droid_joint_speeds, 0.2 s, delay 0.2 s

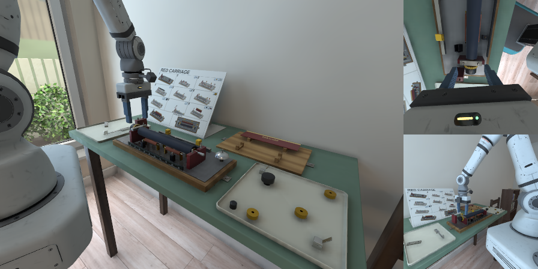R joints -39 16 128 0 36 104, 368 250 110, 0 0 -100, -90 -43 0, 63. Torso joints 467. Base. Camera 179 -402 307, 55 75 -37, 81 -58 4

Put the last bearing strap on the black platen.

[-0.26, 0.07, -0.18, 0.00, 0.10, -0.78, 0.52, 0.000, 0.000, 0.000, 0.00]
